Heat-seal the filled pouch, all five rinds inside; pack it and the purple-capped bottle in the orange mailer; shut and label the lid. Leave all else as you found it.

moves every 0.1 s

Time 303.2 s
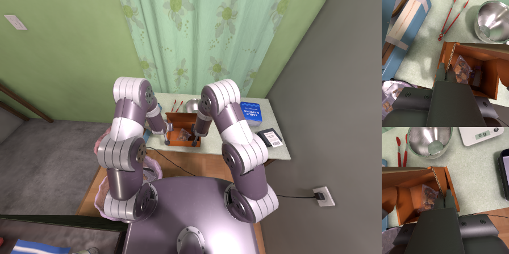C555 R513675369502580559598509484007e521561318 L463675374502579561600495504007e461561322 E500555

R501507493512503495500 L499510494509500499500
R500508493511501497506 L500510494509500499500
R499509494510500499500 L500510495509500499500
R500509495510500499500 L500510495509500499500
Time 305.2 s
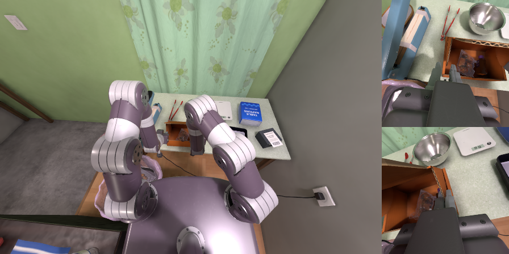C555 R514682366507562578598508485006e509577321 L457670359503571571599509487024e457563321 E500555

L481472485487521522496e485454458
Re498501502 L486471487489522522500e492461453
L492469490491523521496e498465454
L499466495493525520500e501470457
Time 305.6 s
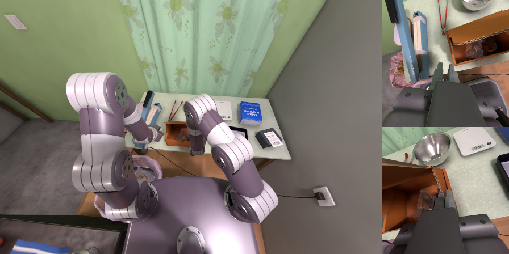C555 R514681366507562578598508485006e509577321 L452657354500580560582533454015e453546304 E500555

L505465498494527519496e503475458
L509465500495528518500e504479462
L511466502496527516497e504483468
L508478502498517510500e502490482
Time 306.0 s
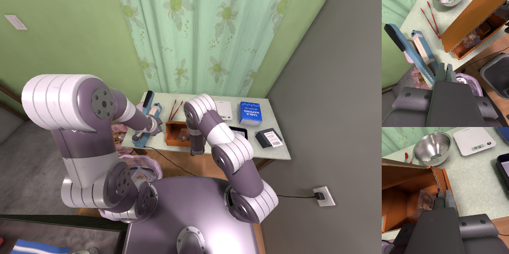C555 R514681366507562578598508485006e509577322 L456644355502584554550546427006e454537288 E500555

Re500501499 Le501494498
hold
hold
L501499499
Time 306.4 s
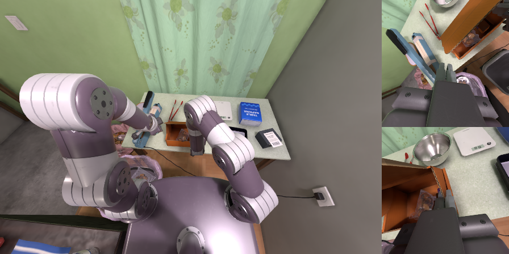C555 R514682366507562578598508485006e509578321 L456644355502584554548546426006e455536288 E500555

L507496501500505502497
L520490507498516506500
L529489511497522509500
L532493512497520508500
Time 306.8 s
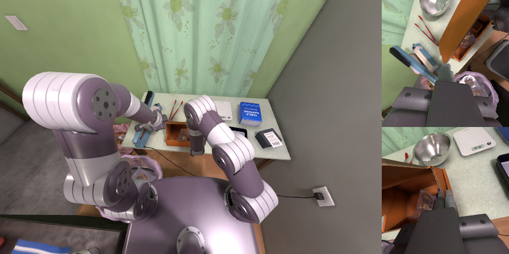C555 R514682366507562578598508485006e509578321 L464641358505586550526547416000e456536287 E500555

L533499512498518505500
L533501511498517504500
L536505511497517503500
L538508511497516503500
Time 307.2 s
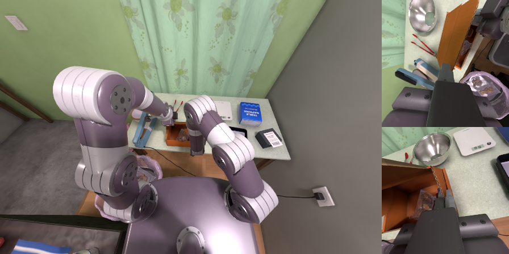C555 R514682366507562578598508485006e509578321 L477642364511589545502545411000e461537293 E500555

L533514506499511501500
L524516501
L513511498500501499500
L505504498500500499500
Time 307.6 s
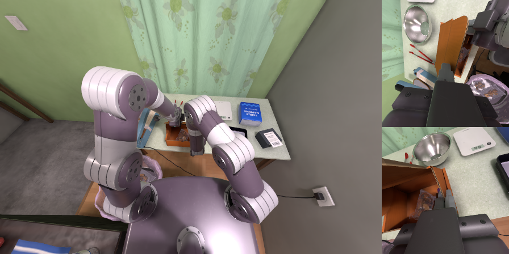C555 R513682366507562578599508485006e508578321 L485648365513589543496544410000e466541299 E500555

hold
hold
R500500500500500500517
hold
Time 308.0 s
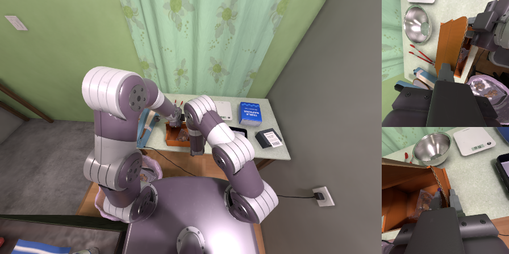C555 R513682366507562578599508485023e509578321 L485648365514589543496544410000e466541299 E500555

hold
hold
R500497496
R501487484500499500500
R502478473499497499500
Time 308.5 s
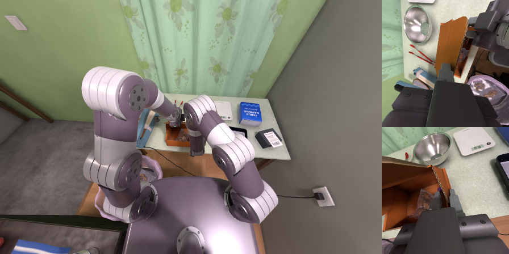C555 R514680363507562578599508485023e508576319 L485648365514589543496544410000e466541299 E500555

R509479475498493496500
R517485483496488494500
R522489489495485493500
R523491491494484493500 L500501499501500500500
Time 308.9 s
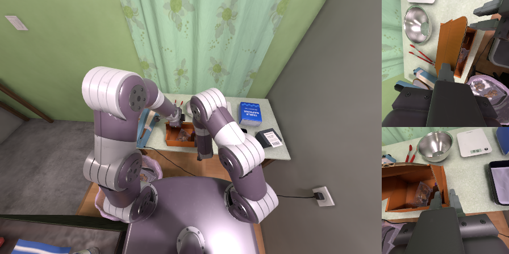C555 R519673356499566575600500500023e516567318 L486648365514589543496544410000e466541300 E500555

R523491491494484493500 L498507491507502500500
R523491491494484492503e543481497 L497514482512504499500e501501499
R520490496494483491500e542480491 L497517478509504499500e502505503
R517491503494483491508e537480489 L497517480504502499500e503507506
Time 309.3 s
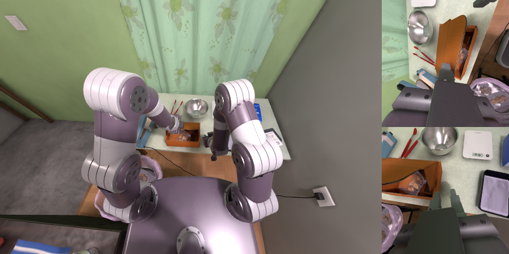C555 R528670353490573568596490525026e533559318 L485652359516584552493554416000e466542300 E500555

R511491515493482489500 L497518483e504508508
R506491525493480487510 L498519485e505509510
R503491531493479485500 L498519485e505510512
R503491534493480484509 L498519485e506513513
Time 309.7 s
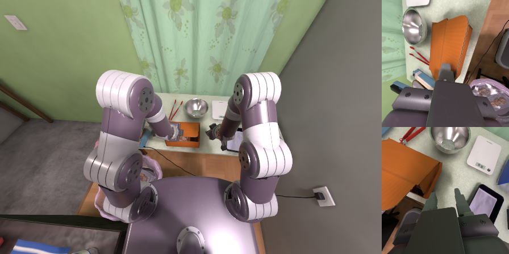C555 R531666362486581557582478552045e542552315 L484660353517583553493555417000e468546304 E500555

R502491536492481482500 L498520486500500499500
R500492535493482482506 L498521487
R492496534494483485500 L498522488499501499500
R485502533496484489500 L499522489
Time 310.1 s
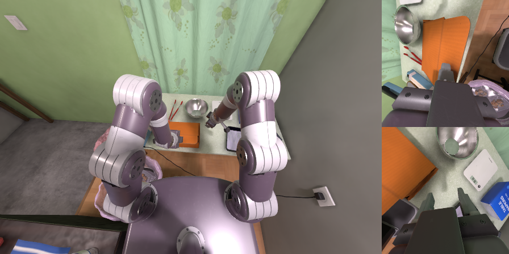C555 R531664377492589545558467574060e540552317 L483669348518583553493555417000e470552310 E500555

R476508533499485493500 L499523490
R469514532501487496500 L499523492500500499500
R463517532502488498500 L499523493
R460519531503489499500 L499522494
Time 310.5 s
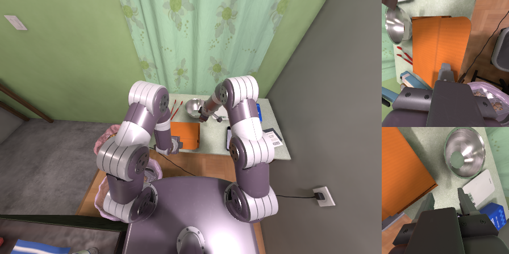C555 R519669391490590543539464585060e534563325 L483679345520583553493555416000e473562317 E500555

R459519531503489500500 L499514496
R459519530503489501500
R459519530502487503500
R459520530501485506500
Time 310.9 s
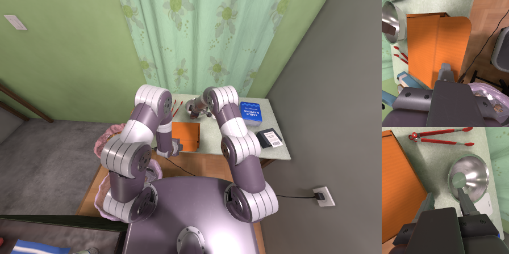C555 R502677404482589543525462589060e527578332 L483682344520583553493555416000e474566319 E500555

R459520531500483511500
R461517529499483514500
R475510518500488510500
R491503506501495505500
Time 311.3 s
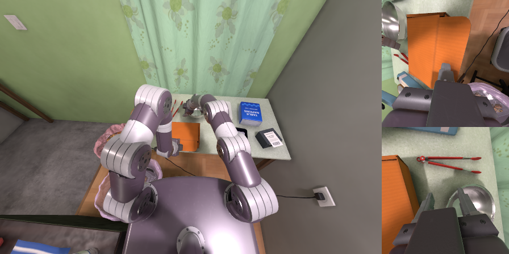C555 R487684415462586535509466594060e526599338 L483682344520583552493554416000e474566319 E500555

hold
hold
R500501498500500501500
R496509489499498503500
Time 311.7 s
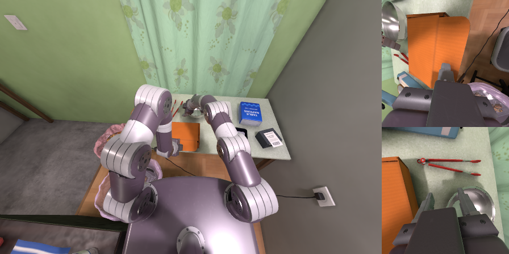C555 R487685415459584535509466593060e527599339 L483682344520583552493554416000e474566319 E500555

R493517479498497506500
R493518477498497506500
R496514481498498503500
R498507489
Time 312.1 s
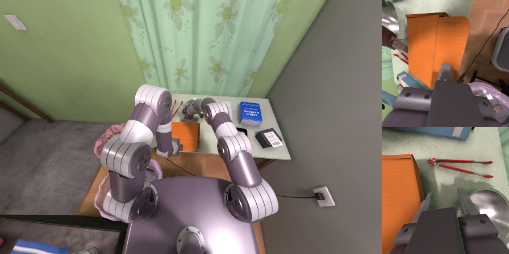C555 R484691408453583531508469595060e527600338 L483682344520583552493554416000e474566319 E500555

R499502495500499501500
hold
R501499499
hold
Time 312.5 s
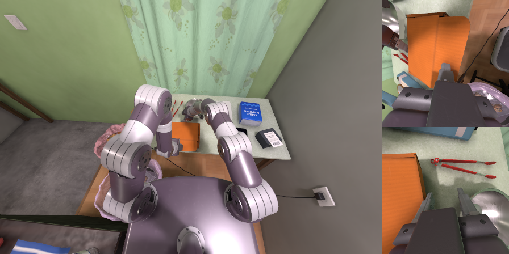C555 R484692407452582531507469595060e527600338 L483682344520583552493554416000e474566319 E500555

L500501498
L498508496
L496515494501500500500
L495519494502500500500
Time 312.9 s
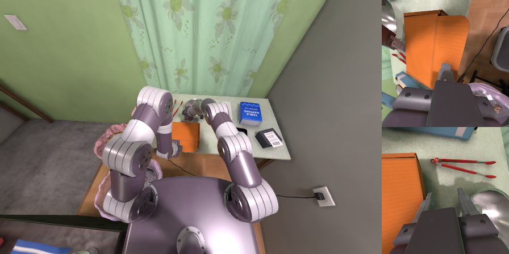C555 R484692407452582530507469595060e527600338 L482686343520583553493555417000e474570321 E500555

L496520495503499500500
L498520499504500499500
L500520504505500499500
L500519509506500499500
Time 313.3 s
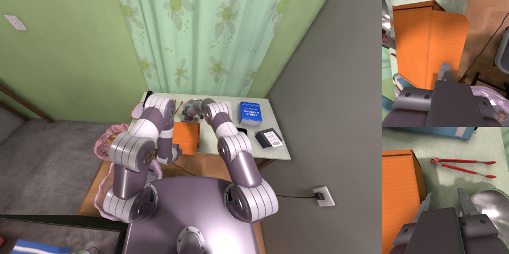C555 R484692407452582531507469595060e527600338 L481694343520579557494559420000e475581326 E500555

L501518511506500499500
L500512507504500499500
L500505503501500500516
L500498502
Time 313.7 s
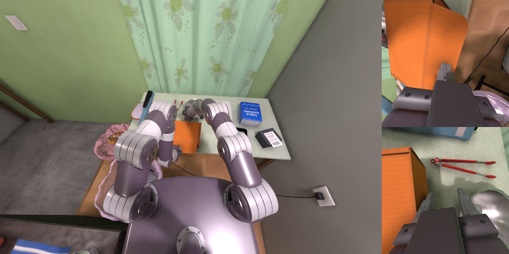C555 R484692407452582531507469595060e527600339 L481698346521575562495565424000e475589328 E500555

L502487503499500500518
L502482502
L502481502500500500516
L500482501499500500500
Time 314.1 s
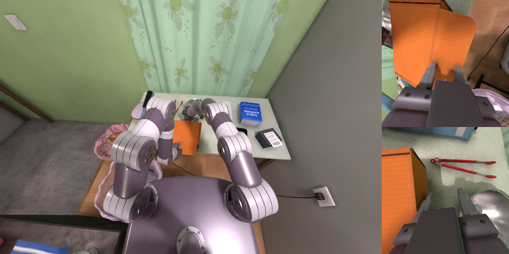C555 R484692407452582530507469595060e527600338 L482693345521577561494563422048e475582326 E500555

L500483500499500500516
L500483499498500501500
L501483497498500501515
L501481496497500501500
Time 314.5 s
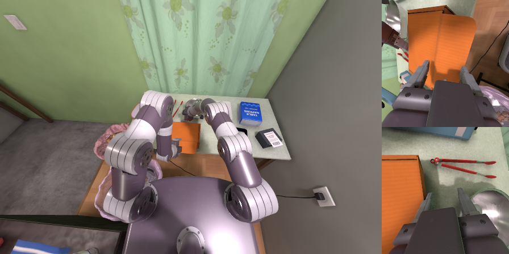C555 R484692407452582530507469595060e527600338 L482686345520579559494561421079e474573322 E500555

L501480496496500501515
L501480496495500501500
L501482496495499501500
L500488497
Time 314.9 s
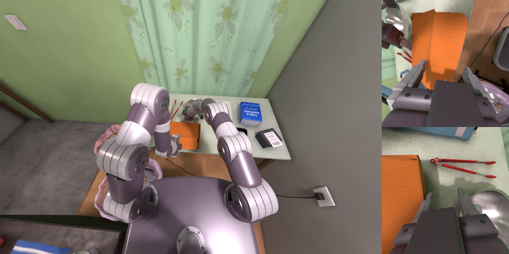C555 R484692407452582530507469595060e527600338 L482678344518582554494555417094e473562316 E500555

L500495498499500500500
hold
hold
L500508503493500503500
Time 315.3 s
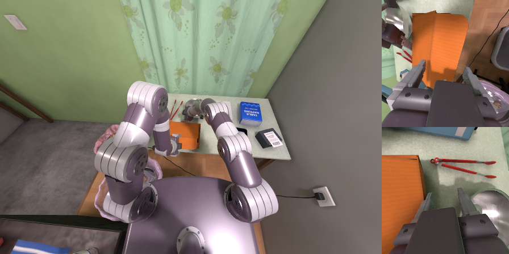C555 R484692407452582530507469595060e527600338 L482677343518583553494554416094e472560315 E500555

L499516506486500506500
L499518508483500506500
R500499499 L498515508485500505500
L499507509493501503500
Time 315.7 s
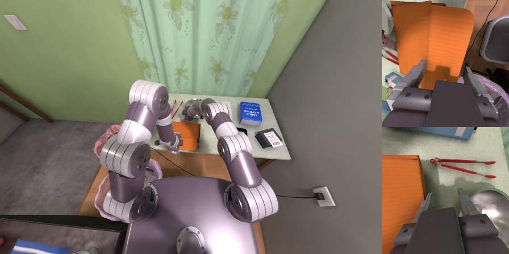C555 R484692407452582531507469595060e527600338 L481684347512593534490535407093e472562318 E500555

L501499509502501501500
L502493509509500498500
L502491508512500497500
L502490511513501496500
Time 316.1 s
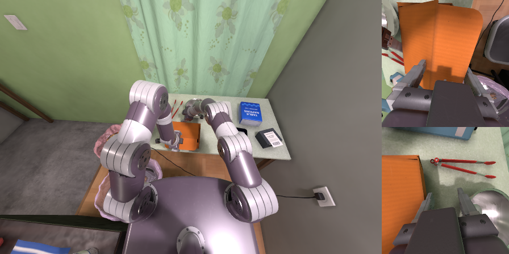C555 R484692407452582531507469595059e527600338 L481683351513590541490543410094e472562319 E500555

L502491513513501497500
L502492515512501497500
L503493516509501498500
L503494516
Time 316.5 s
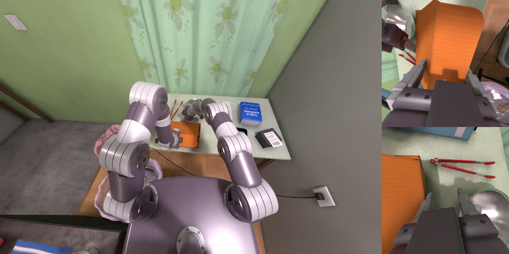C555 R484692407452582531507469595059e527600338 L482680356517583554491556418094e471563319 E500555

L503496516
L502498515500500501500
L503500516498499501500
L503503516495499501500
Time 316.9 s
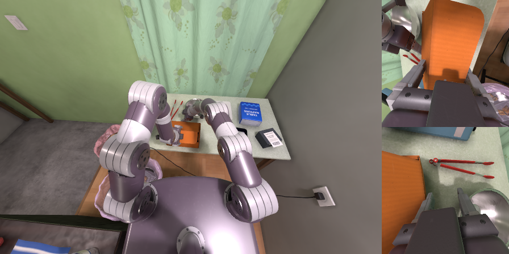C555 R484691408452582532507468594058e527600339 L483678361516582555490556418094e471562320 E500555

L503506517493499501500
L503509516490499502500
L503512515488499502500
L503514513486499502500
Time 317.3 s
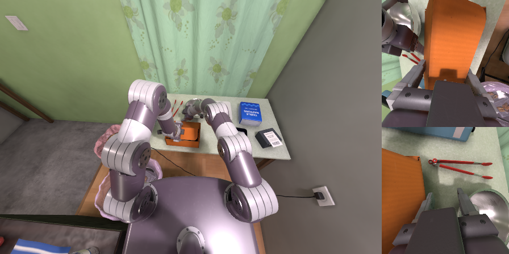C555 R484691409452582532507467594058e527601339 L483678368513585551490552415094e471562321 E500555

L503514511485499502500
L503513505484500503500
L502512500484500503500
L501512496484499503500
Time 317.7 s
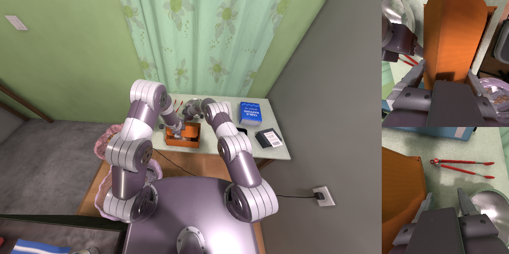C555 R484691408452582531507469595059e527600339 L483680373510592539489540409094e471564323 E500555

L501514493483499504500
L501515491481499504500
L501514492481499505500
L501511494482500504500
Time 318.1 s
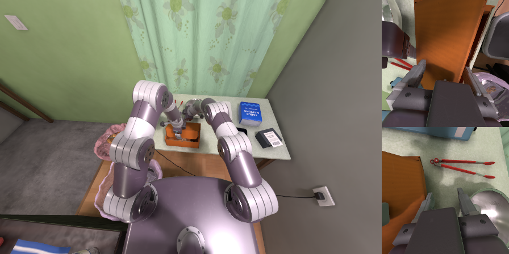C555 R484691407452582530507469595059e527600338 L483683371505598522489522403094e472567325 E500555

L501506496485500504500
L501504496489500502500
hold
hold
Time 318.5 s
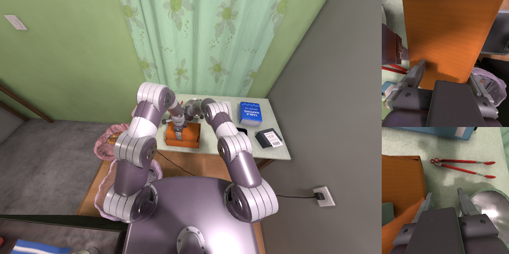C555 R484692407452582531507469595059e527600338 L483684370502600509489509401094e472569327 E500555

hold
R508489500
R516478500500501500496
R522472492499502499500
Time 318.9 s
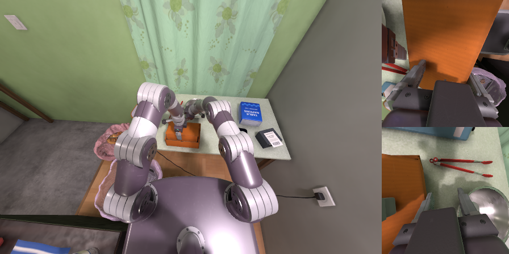C555 R487688407452582531508469595056e529596338 L484684370502600508489508401094e472569327 E500555

R524474480498503497496
R526475469497504497500
R528475462496505496496
R528475459496505496500
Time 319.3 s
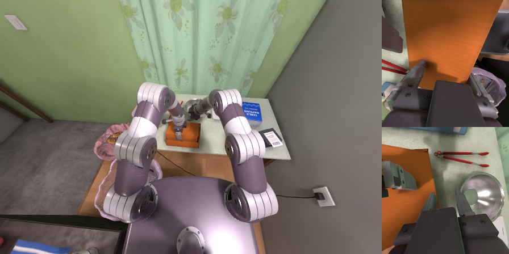C555 R498677396457585531512472595048e533578332 L483684370502600508489508401094e472570327 E500555

R526477459496505496496
R520486461497503496500
R511495463497502497496
R503503464
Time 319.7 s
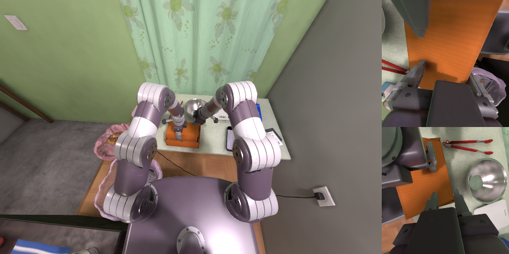C555 R506671381463588530516474595040e536565323 L483684370502600508489508401094e472570328 E500555

R499508467499500500496
R498512474
R498514482500500500496
R499516487
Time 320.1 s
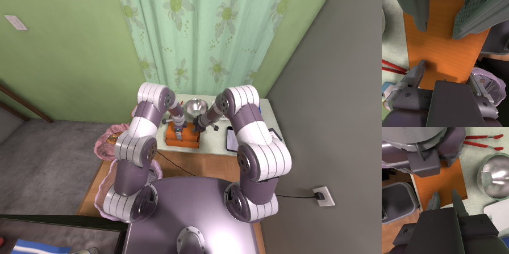C555 R505675370463588530516475595032e536565318 L483684370502600508489508401094e472570328 E500555

R499515490500500500496 L500502497
R500516490 L499498493
R500515493499500499496e499514498 L499494489e499498500
R500511495 L499488486e499487493
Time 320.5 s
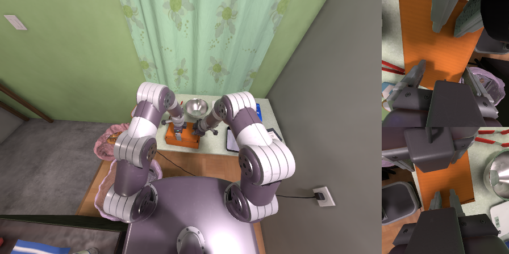C555 R505681367463588529516475595023e535570316 L483684368502600507489507401094e472568326 E500555

R500510495500500500496 L499481486e498482489
R500512495 L498475489e496480487
R500512497500500500496 L495475493499500500496e494482488
R500511498e500513498 L485479503e489488495
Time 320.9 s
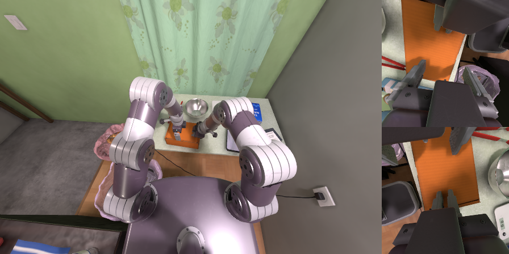C555 R505686366463588529516475595015e535574316 L482675364502600507489507401090e471560322 E500555

R500510498500500500496e500512497 L475485513498500501496e485497503
R500506498e500508499 L467491520497499502500e480504509
R500503499500500500497e500503500 L465494522497499501496e480508511
R500501499 L476496515e486506507
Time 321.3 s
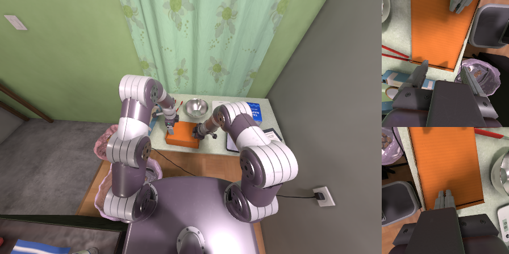C555 R505689365463588529516475595005e535578315 L470671371501600503489504401082e463561324 E500555

R500500499500500500497 L491498505500500501496e495503503
L499499500e500501501
L501499499501500501496e501501501
Le500501501
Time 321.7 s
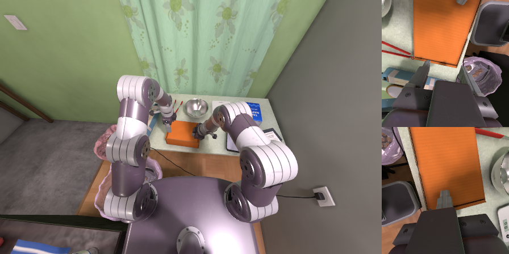C555 R505689365463588529516475596000e535578315 L467670372500600503489503401074e462561324 E500555

L500499499500500500496
L500499499
L500500499500500500496
hold
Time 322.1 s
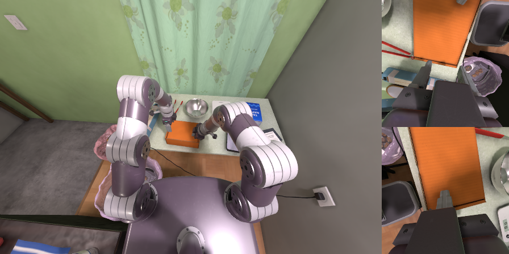C555 R505689365463588529516475596000e535578315 L467670372500600503489503401066e462561324 E500555

L500499499500500500496
R499500500
L500499499500500500496
hold
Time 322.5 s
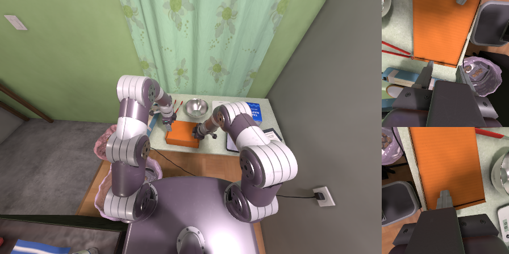C555 R505689366463588529516475596000e535578315 L467670372500600503489503401058e462561324 E500555

L500499500500500500496
hold
L500499499500500500496
hold
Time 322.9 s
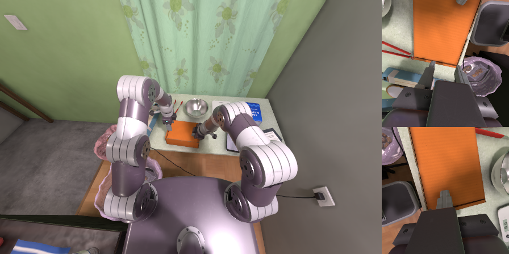C555 R505689365463588529516475596000e535578315 L467670372500600503489503401050e462561324 E500555

L500500499500500500496
hold
L500499499500500500496
hold
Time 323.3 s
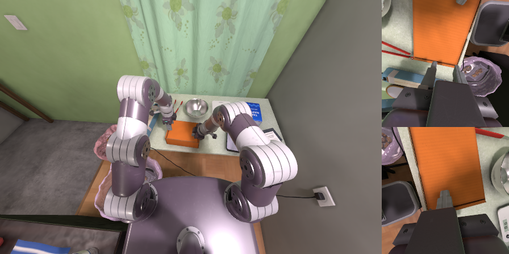C555 R505689365463588529516475596000e535578315 L467670372500600503489503401042e462561324 E500555

L500499499501500500496
hold
L500499499500500500496
hold
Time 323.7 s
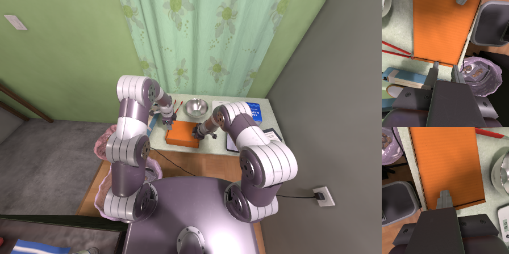C555 R505689365463588529516475596000e535578315 L467670372500600504489504401034e462561324 E500555

L500499500500500500496
hold
L500500499500500500496
hold
